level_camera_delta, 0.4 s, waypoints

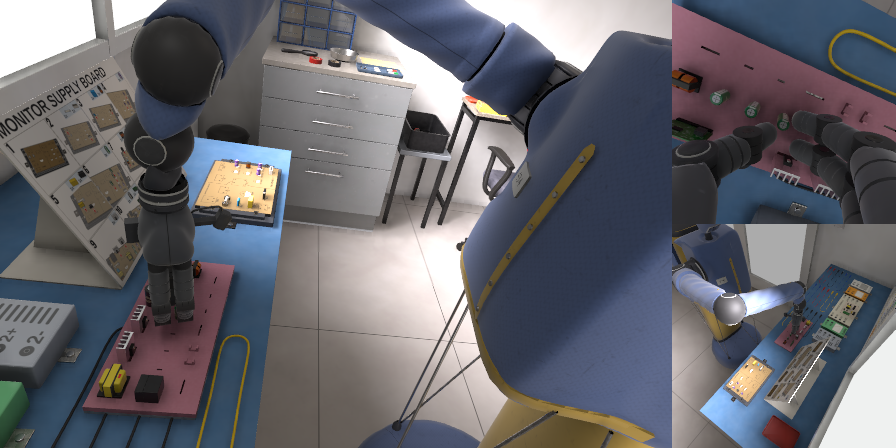R -169 483 474, 2 100 0, 37 -1 -93, 13, tips 0 -18 177, 15 17 178, -15 17 178. Camera 531, 9 53 84, 99 -17 0

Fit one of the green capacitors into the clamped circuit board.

R500506501500500500499t500501501i500500500m500501501
